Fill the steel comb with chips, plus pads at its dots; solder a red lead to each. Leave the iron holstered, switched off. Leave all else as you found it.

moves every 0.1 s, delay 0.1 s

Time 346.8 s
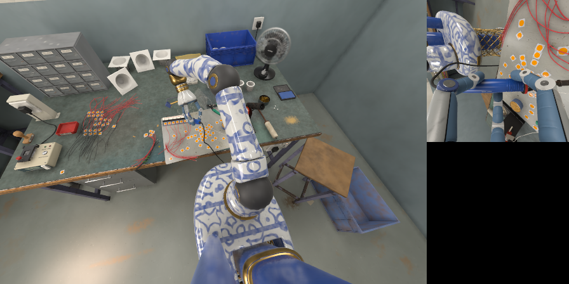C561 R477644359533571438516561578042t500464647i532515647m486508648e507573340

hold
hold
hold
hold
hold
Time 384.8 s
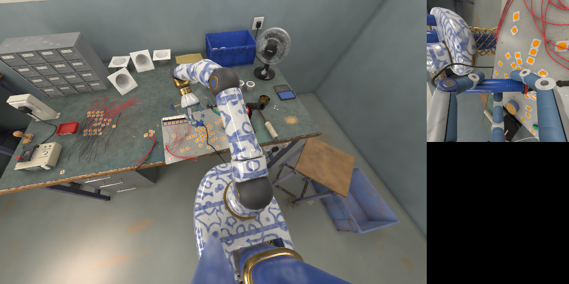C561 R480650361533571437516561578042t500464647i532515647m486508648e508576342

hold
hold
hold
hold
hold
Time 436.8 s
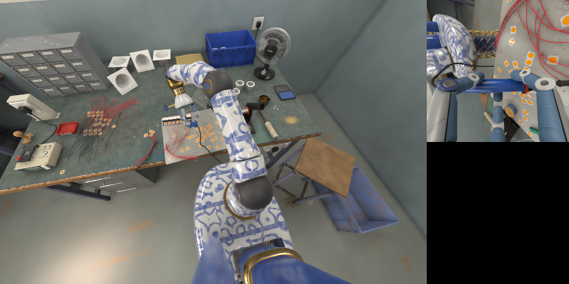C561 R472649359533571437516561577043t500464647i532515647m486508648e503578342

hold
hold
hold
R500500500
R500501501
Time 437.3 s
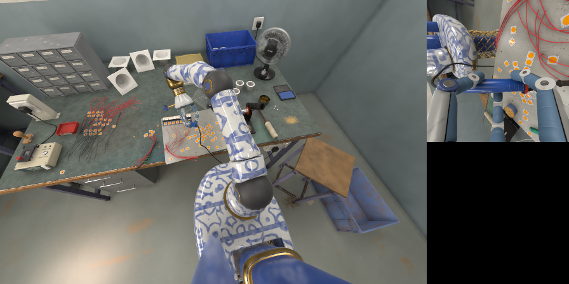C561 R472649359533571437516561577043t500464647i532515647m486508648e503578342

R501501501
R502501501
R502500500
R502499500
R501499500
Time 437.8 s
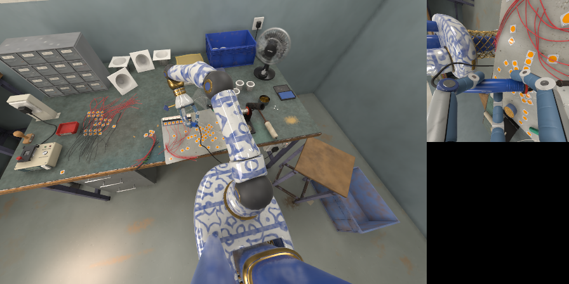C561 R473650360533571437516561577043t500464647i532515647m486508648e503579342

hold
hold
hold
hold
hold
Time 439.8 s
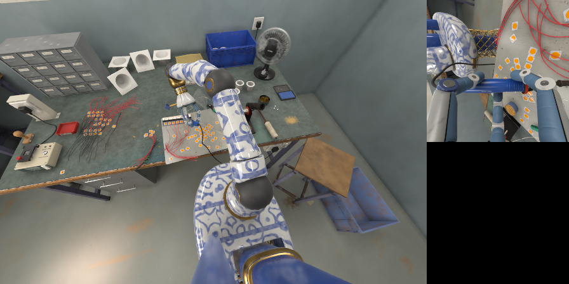C561 R475649360533571437516561578043t500464647i532515647m486508648e504578342

R499502500
hold
hold
hold
hold
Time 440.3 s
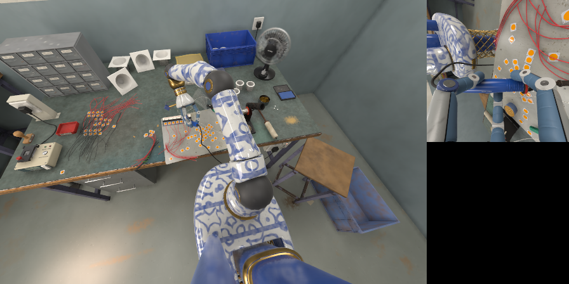C561 R474650360533571437516561577043t500464647i532515647m486508648e504578342

hold
hold
hold
R500500500
R501501500
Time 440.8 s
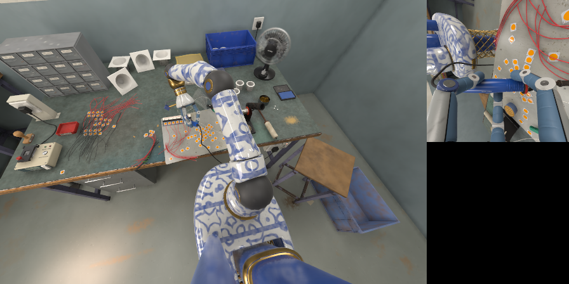C561 R474650360533571437516561577043t500464647i532515647m486508648e504578342

R501502501
hold
hold
R500500500
hold
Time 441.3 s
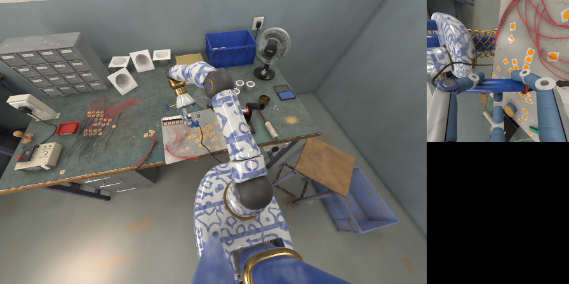C561 R474650360533571437516561578042t500464647i532515647m486508648e504579342

hold
hold
hold
hold
hold
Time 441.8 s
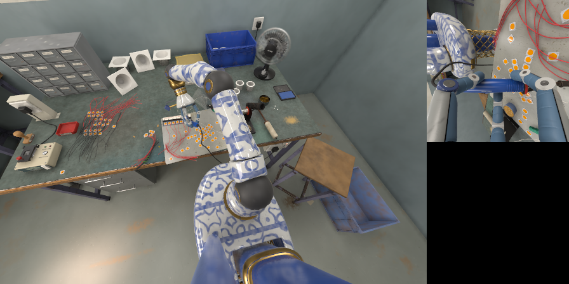C561 R474651360533571437516561578042t500464647i532515647m486508648e504579342

hold
hold
hold
hold
hold
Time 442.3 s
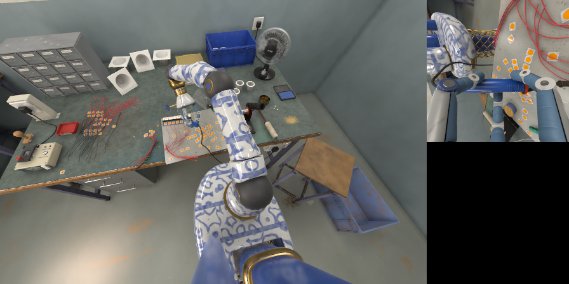C561 R474651360533571437516561578042t500464647i532515647m486508648e504579342

hold
hold
hold
hold
hold
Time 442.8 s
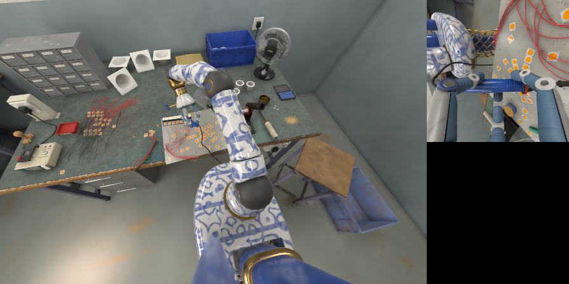C561 R474651360533571437516561578042t500464647i532515647m486508648e504579342

hold
hold
hold
hold
hold
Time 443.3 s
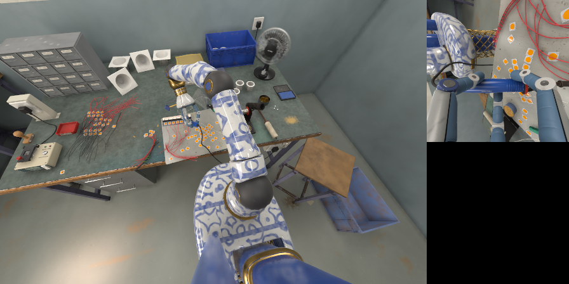C561 R474651360533571437516561578042t500464647i532515647m486508648e504579342

hold
hold
hold
hold
hold
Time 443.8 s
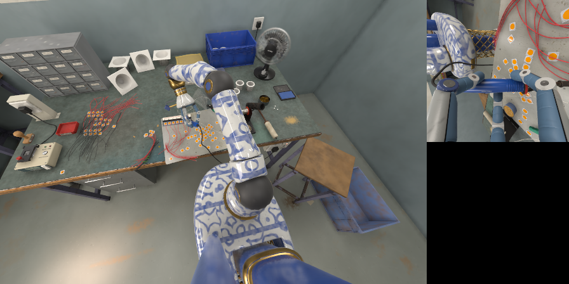C561 R474651360533571437516561578042t500464647i532515647m486508648e504579342

hold
hold
hold
hold
hold
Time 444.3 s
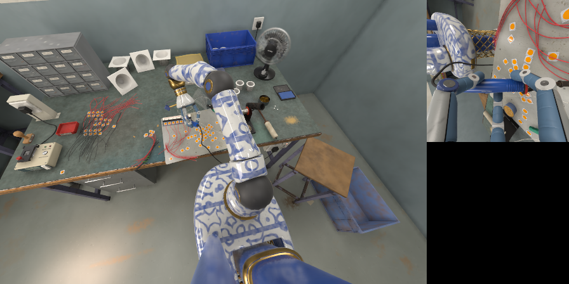C561 R474651360533571437516561578042t500464647i532515647m486508648e504579342

hold
hold
hold
hold
hold
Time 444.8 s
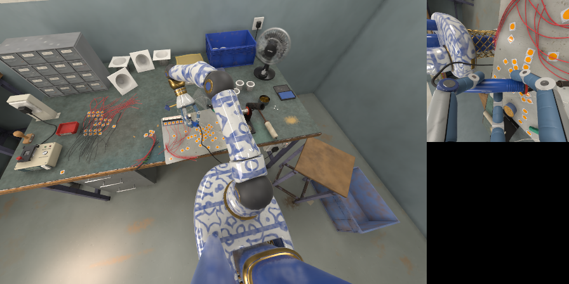C561 R474651360533571437516561578042t500464647i532515647m486508648e504579342

hold
hold
hold
hold
hold
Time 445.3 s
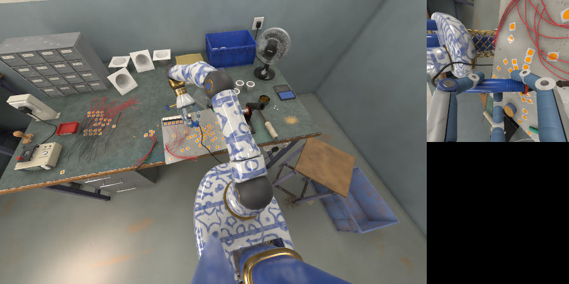C561 R474651360533571437516561578042t500464647i532515647m486508648e504579342

R500500499
R500500498
hold
R501499498
hold
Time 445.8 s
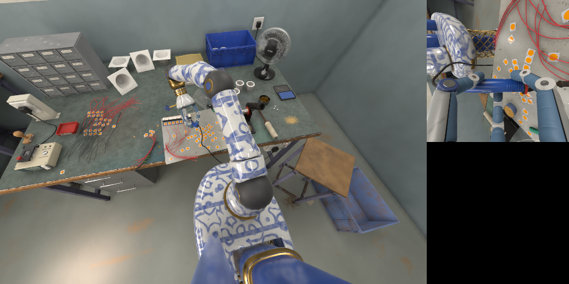C561 R474651360533571438516561578042t500464647i532515647m486508648e504578342

hold
hold
hold
hold
hold
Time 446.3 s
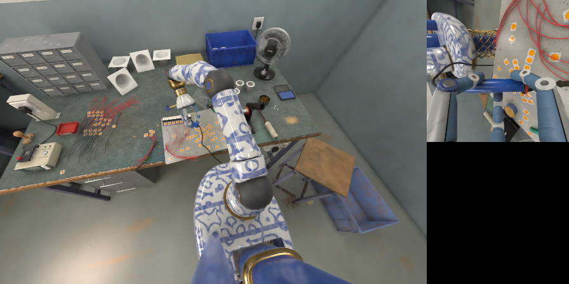C561 R474650360533571437516561578042t500464647i532515647m486508648e504578342

R499500501
hold
hold
R500500500
hold
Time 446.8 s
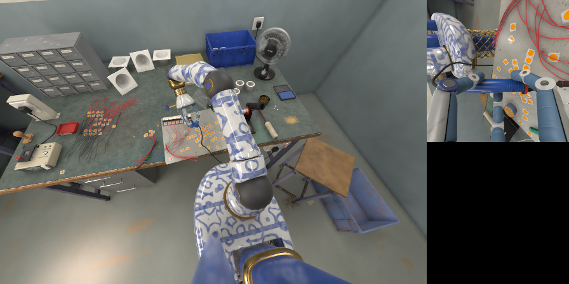C561 R474651360533571437516561578042t500464647i532515647m486508648e504578342

hold
hold
hold
hold
hold
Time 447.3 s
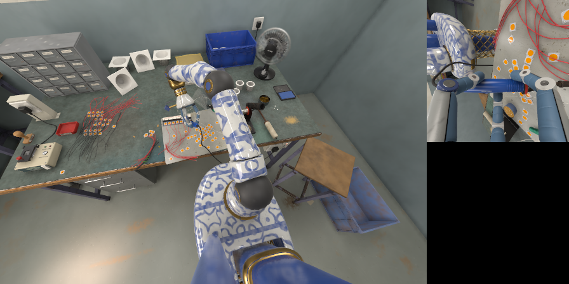C561 R474651360533571437516561578042t500464647i532515647m486508648e504579342

hold
hold
hold
hold
hold
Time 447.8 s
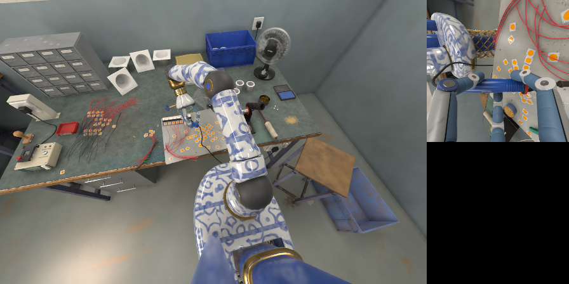C561 R474651360533571437516561578042t500464647i532515647m486508648e504579342

hold
hold
hold
hold
hold
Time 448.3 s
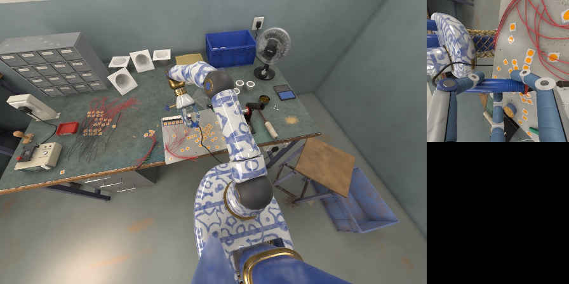C561 R474651360533571437516561578042t500464647i532515647m486508648e504579342

hold
hold
hold
hold
hold
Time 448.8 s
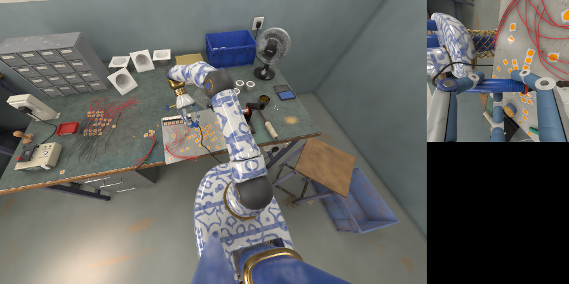C561 R474651360533571437516561578042t500464647i532515647m486508648e504579342

hold
hold
hold
hold
hold
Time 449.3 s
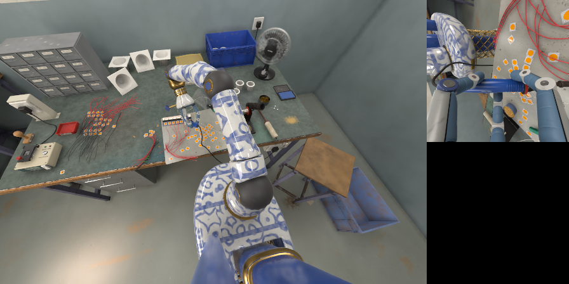C561 R474651360533571437516561578042t500464647i532515647m486508648e504579342

hold
hold
hold
hold
hold
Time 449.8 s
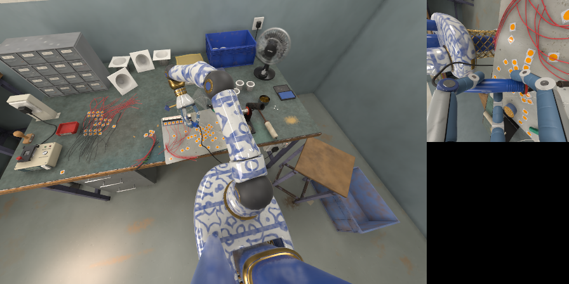C561 R474651360533571437516561578042t500464647i532515647m486508648e504579342

hold
hold
hold
hold
hold
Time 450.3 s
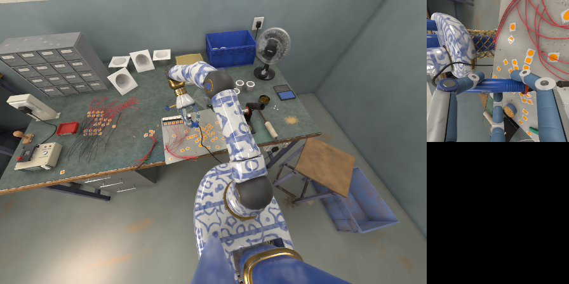C561 R474651360533571437516561578042t500464647i532515647m486508648e504579342

hold
hold
hold
hold
hold
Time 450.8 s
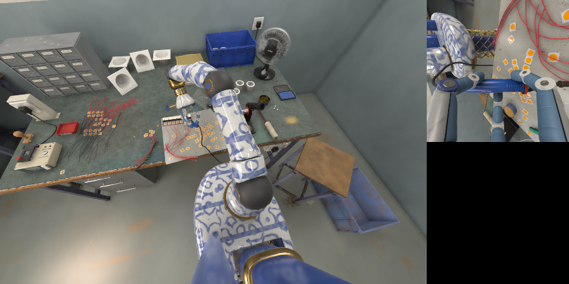C561 R474651360533571437516561578042t500464647i532515647m486508648e504579342

hold
hold
hold
hold
hold
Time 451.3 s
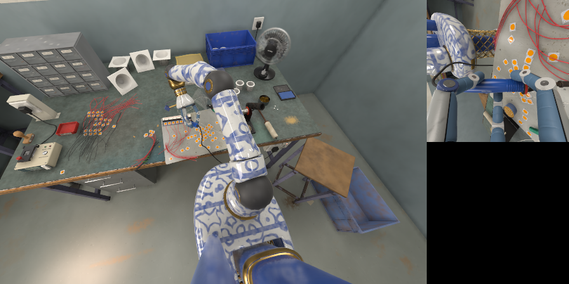C561 R474651360533571437516561578042t500464647i532515647m486508648e504579342

hold
hold
hold
hold
hold
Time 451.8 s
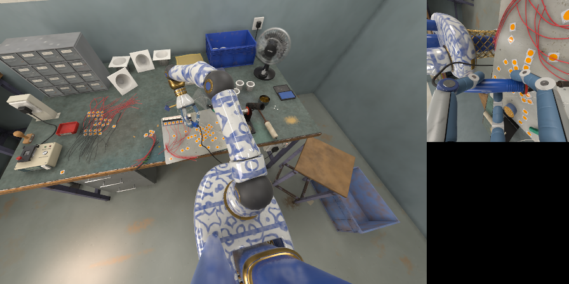C561 R474651360533571437516561578042t500464647i532515647m486508648e504579342

hold
hold
hold
hold
hold
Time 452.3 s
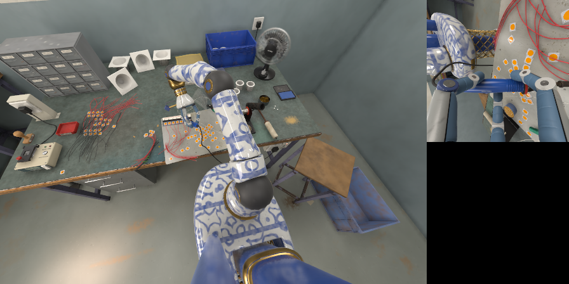C561 R474651360533571437516561578042t500464647i532515647m486508648e504579342

hold
hold
hold
hold
hold
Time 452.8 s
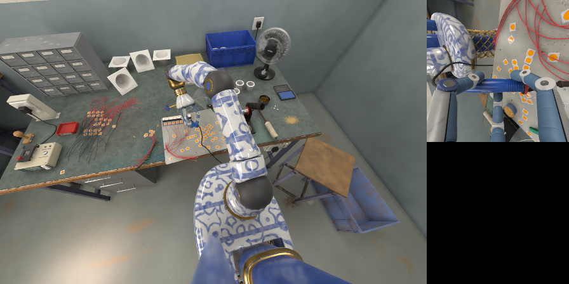C561 R474651360533571437516561578042t500464647i532515647m486508648e504579342

hold
hold
hold
hold
hold
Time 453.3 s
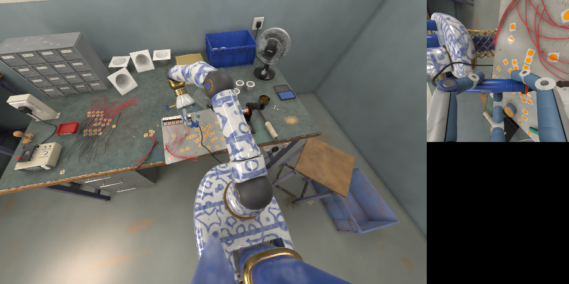C561 R474651360533571437516561578042t500464647i532515647m486508648e504579342

hold
hold
hold
hold
hold
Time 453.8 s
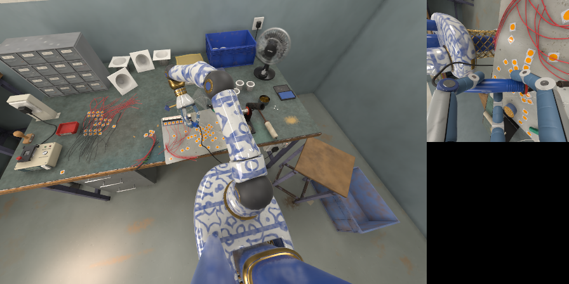C561 R474651360533571437516561578042t500464647i532515647m486508648e504579342

hold
hold
hold
hold
hold
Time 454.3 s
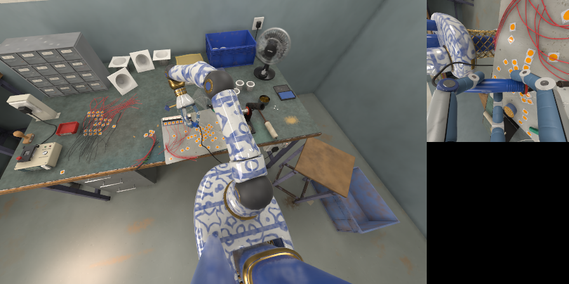C561 R474651360533571437516561578042t500464647i532515647m486508648e504579342

hold
hold
hold
hold
hold
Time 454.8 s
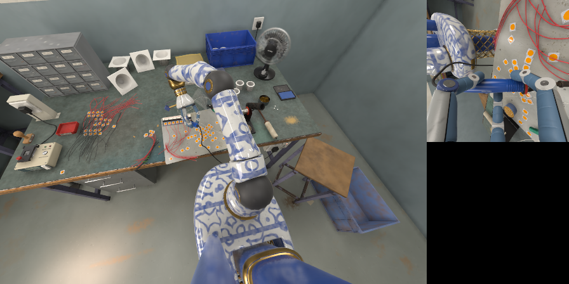C561 R474651360533571437516561578042t500464647i532515647m486508648e504579342

hold
hold
hold
hold
hold
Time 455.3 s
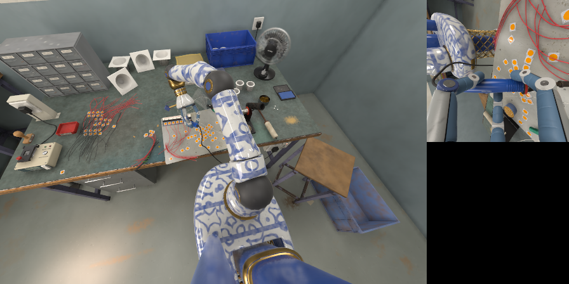C561 R474651360533571437516561578042t500464647i532515647m486508648e504579342

hold
hold
hold
hold
hold
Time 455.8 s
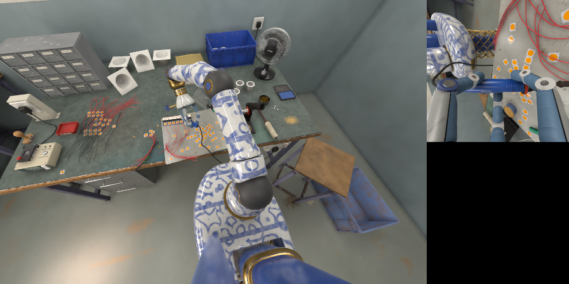C561 R474651360533571437516561578042t500464647i532515647m486508648e504579342

hold
hold
hold
hold
hold
